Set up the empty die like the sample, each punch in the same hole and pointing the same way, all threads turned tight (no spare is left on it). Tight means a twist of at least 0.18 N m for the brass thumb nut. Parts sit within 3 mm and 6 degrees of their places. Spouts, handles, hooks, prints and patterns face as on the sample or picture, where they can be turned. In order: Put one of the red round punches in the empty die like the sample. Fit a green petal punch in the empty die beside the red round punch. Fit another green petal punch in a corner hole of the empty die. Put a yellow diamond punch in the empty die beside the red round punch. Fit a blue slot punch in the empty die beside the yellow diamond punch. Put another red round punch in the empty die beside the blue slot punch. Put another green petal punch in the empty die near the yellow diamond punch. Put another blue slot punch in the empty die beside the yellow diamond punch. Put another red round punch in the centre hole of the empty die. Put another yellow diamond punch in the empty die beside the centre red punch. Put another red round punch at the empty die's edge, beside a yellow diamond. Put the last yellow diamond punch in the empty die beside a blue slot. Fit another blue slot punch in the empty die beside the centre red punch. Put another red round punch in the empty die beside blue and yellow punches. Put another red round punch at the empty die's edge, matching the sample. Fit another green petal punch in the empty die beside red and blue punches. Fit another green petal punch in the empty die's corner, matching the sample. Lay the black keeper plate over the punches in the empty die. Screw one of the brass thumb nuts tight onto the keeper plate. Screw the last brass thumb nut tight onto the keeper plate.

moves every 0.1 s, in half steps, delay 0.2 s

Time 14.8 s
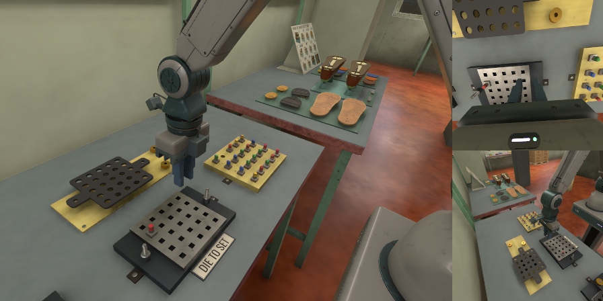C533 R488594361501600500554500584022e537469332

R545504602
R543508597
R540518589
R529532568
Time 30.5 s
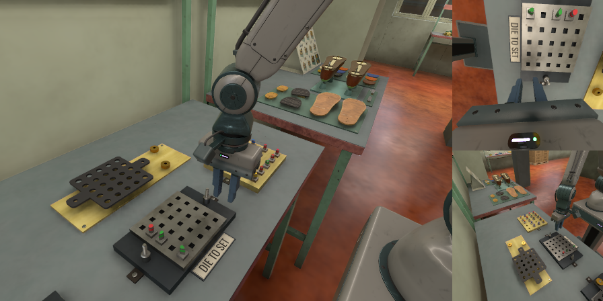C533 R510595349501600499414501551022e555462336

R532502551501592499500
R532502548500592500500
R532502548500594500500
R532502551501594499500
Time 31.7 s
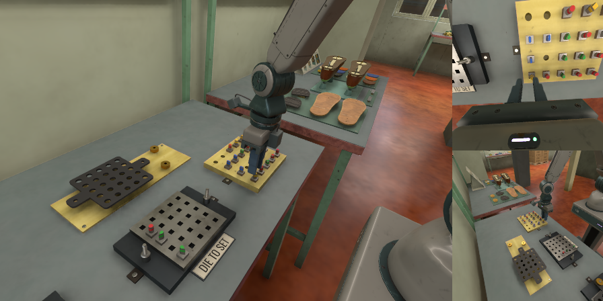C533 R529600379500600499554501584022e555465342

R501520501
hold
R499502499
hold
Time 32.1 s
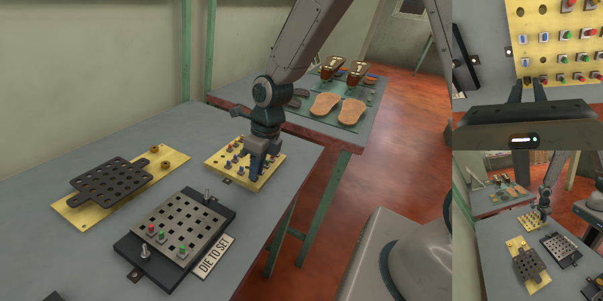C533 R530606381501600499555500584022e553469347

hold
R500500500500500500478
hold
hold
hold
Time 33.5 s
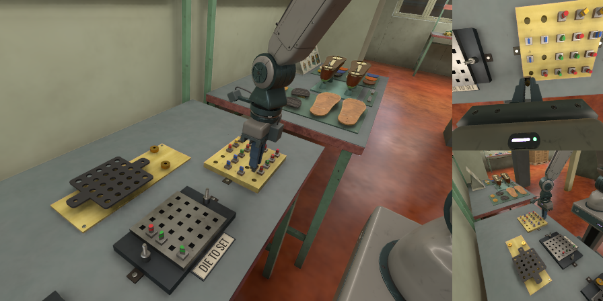C533 R527593378500600499555500584010e557462338

R414498428
R412500427
R414500425
R415500427
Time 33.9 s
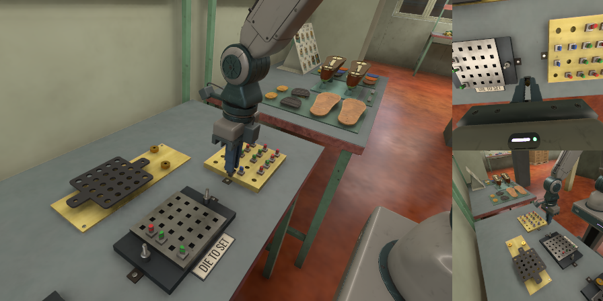C533 R510589364501600500555500584010e551461329

R415500427
R417504428
R422512434
R437524447
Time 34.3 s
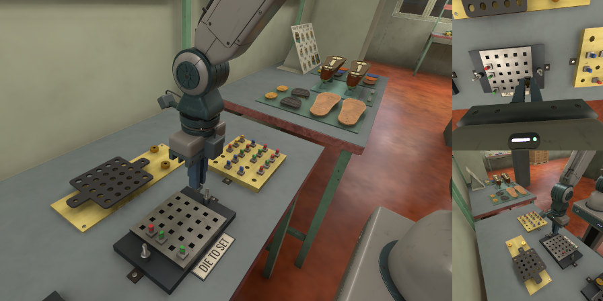C533 R492589349501600500555499584010e542463323

R460538466
R482542484
R494534495
R500522500
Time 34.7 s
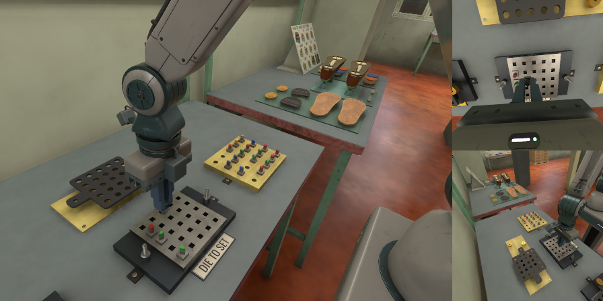C533 R479594338501600500555499584010e532468319

hold
hold
hold
hold
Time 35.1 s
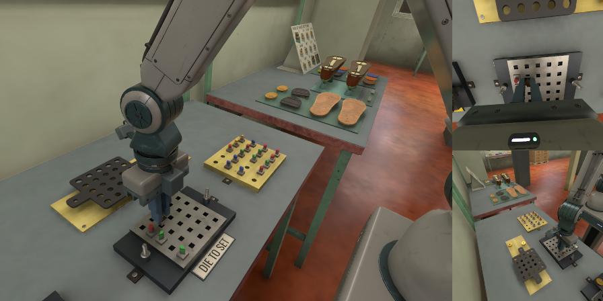C533 R478599337501600500555500584010e529471320

hold
R500502500
R499504501
R499508501
R500510500
R500510500
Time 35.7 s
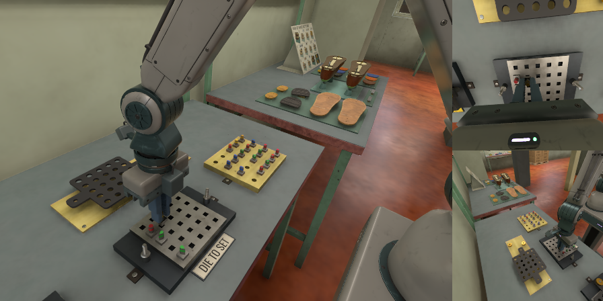C533 R478600337501600500555500584010e528471320

R500510500
R500512500
hold
R500504500
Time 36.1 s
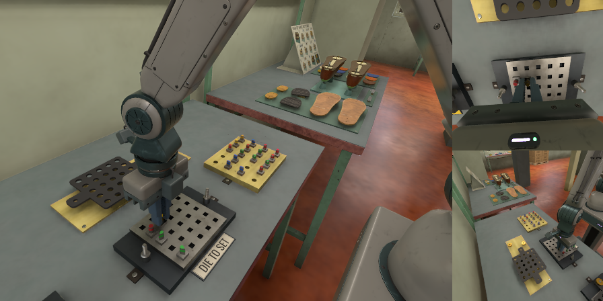C533 R478602337501600500555500584010e527472321

hold
hold
R500500500500500500510
R500500500500500500507
hold
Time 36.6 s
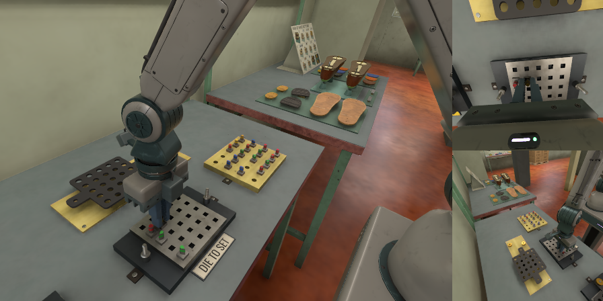C533 R478603337501600500555500584011e526473321

R500492500
R501482501500500500505
R506470505
R512460511
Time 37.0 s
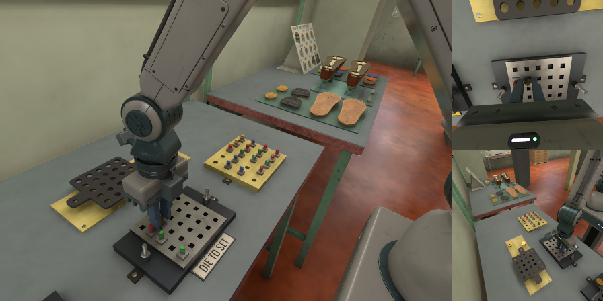C533 R478602337501600500555500584017e527473321

R527462530
R547474552
R561488570
R567498578
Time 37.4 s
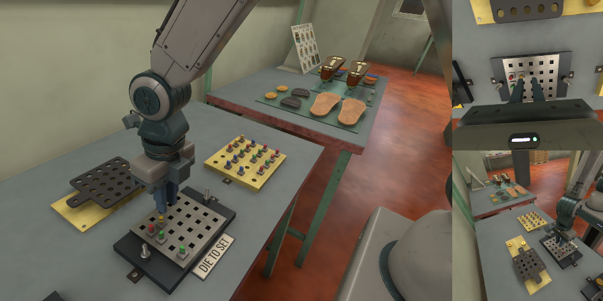C533 R482595341501600500555500584022e532468321

R568504579
R568504579
R568504579
R570504581
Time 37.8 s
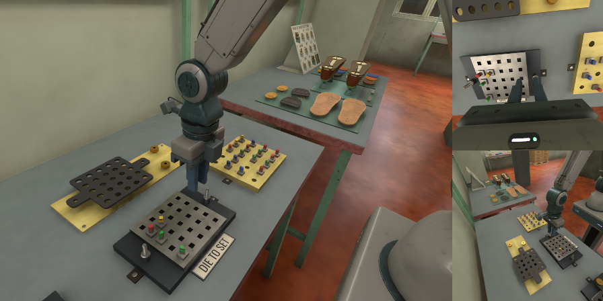C533 R496594357501600500555500584022e540466328

R570504581
R568504579
R564512573
R555522564
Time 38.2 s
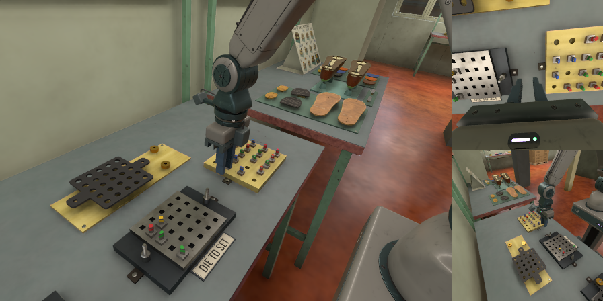C533 R511595374501600499555500584022e547466337

R539534547
R522542526
R510540510
R503528503
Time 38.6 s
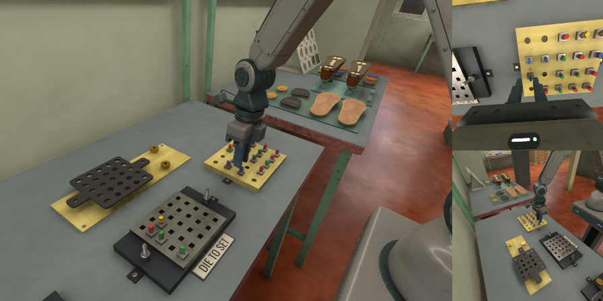C533 R521600386501600499555500584022e551469346

R500516500
hold
hold
hold
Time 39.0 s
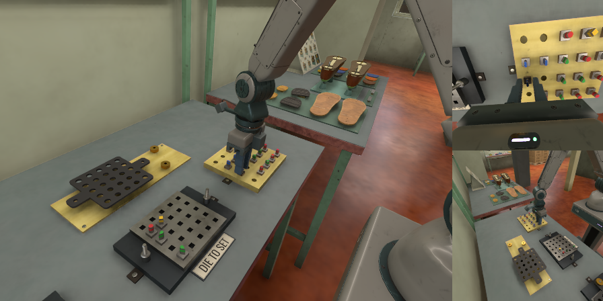C533 R522606386501600499555500584022e550472350

R500498500500500500478
hold
R500500500
hold
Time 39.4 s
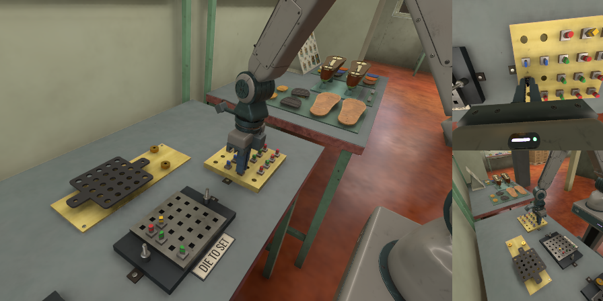C533 R522606386501600500555500584004e549472350

R500498500
R500488500
R500474500
R499456499
R494442492500496500500
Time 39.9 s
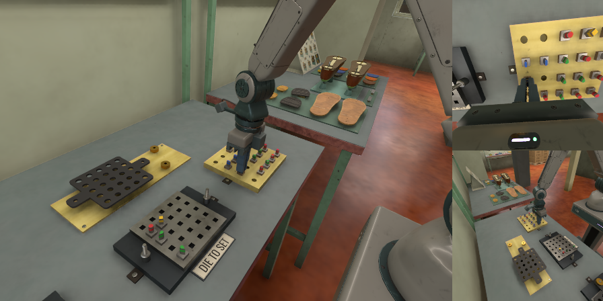C533 R521605386501600500555500584004e550472349

R479436470500482500500
R463444446500462500500
R449466426500440500500
R440486415500424500500
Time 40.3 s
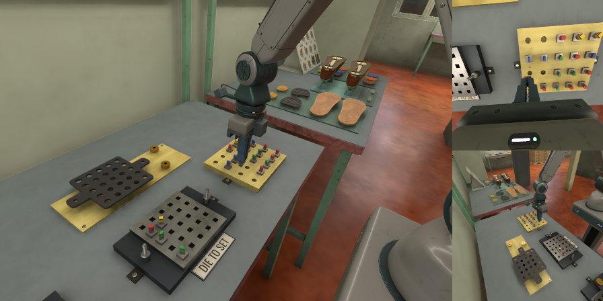C533 R520594384500600500550500586004e554466343

R436498410500418500500
R436500410500416500500
R437500409500416500500
R437500409500416500500
